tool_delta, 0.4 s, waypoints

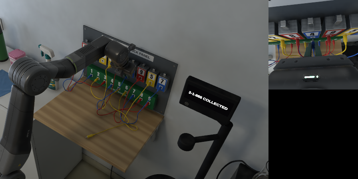R 60 785 1026, 27 85 45, 86 0 -50, 10. Base. Camera 1858, 8 65 76, 99 -12 0

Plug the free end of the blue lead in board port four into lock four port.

R511500506500500500490 B500500500
